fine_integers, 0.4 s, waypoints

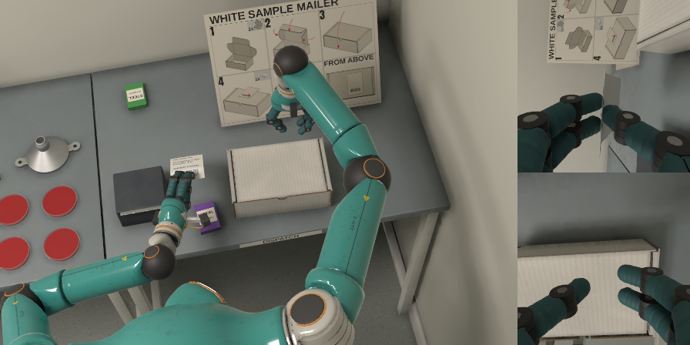R 599 -295 161, 0 1 -100, -6 -100 -1, 24, tips 0 -21 146, 12 20 146, -12 20 147. L 495 -36 172, 92 -32 -24, -25 0 -97, 0, tips 0 6 145, 12 -8 146, -12 -8 146. Base. Camera -409 -135 1659, 51 -4 -86, -16 -98 -6
59857,-29468,16076,-31285,1000,-56,2367,0,-2067,14561,1151,2008,14641,-1152,2011,14704,49525,-3623,17215,-12575,16264,-13520,0,0,646,14537,1152,-836,14624,-1151,-847,14640,0,0,0

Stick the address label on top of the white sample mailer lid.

59863,-29556,16182,-31267,1057,-93,2314,0,-2095,14569,1152,1971,14626,-1151,2018,14711,52015,-14127,17507,-12761,16601,-13423,0,0,387,14373,1151,-704,14631,-1151,-635,14505,11,-6,1
